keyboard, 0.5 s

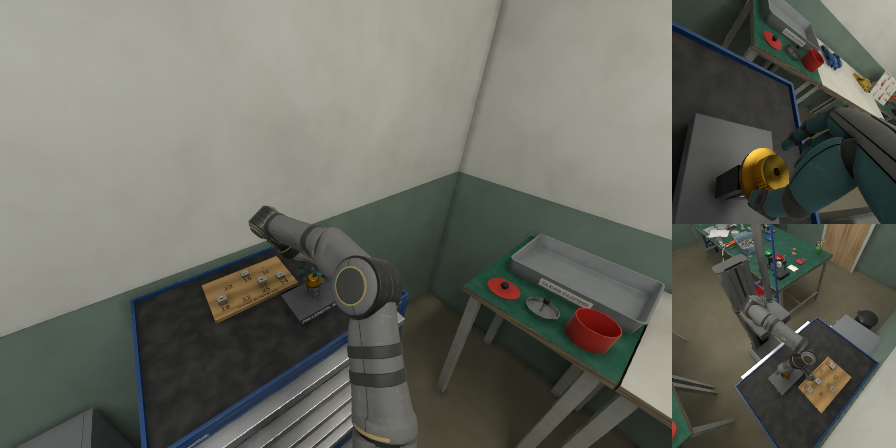R -59 513 540, -1 100 1, 100 1 -1, 31, tips 15 12 104, 13 74 105, 6 37 62. Base. Camera 605, 0 53 85, 100 0 0

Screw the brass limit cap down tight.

> a3 f2 w3 q59 z18 thumb -1 -5 -1
